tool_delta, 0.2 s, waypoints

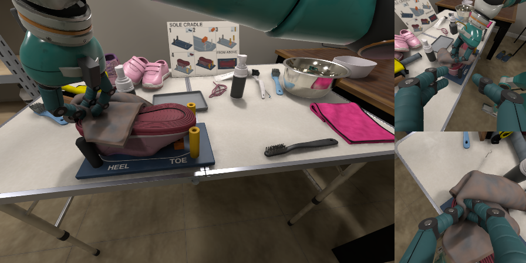R -212 157 233, -41 89 21, 46 0 89, 0, tips 0 -1 145, 12 11 150, -12 16 143. L -334 22 138, 68 58 45, 54 1 -84, 40, tips 0 29 146, 12 -28 147, -12 -28 146. Base. Head -6 41. Camera 296, 0 66 75, 100 0 0

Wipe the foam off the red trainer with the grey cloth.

R469518483499501501501t500522486i500473487m500496499 L500501501500500500501t500500500i500500500m500500500 B501500500 E499496
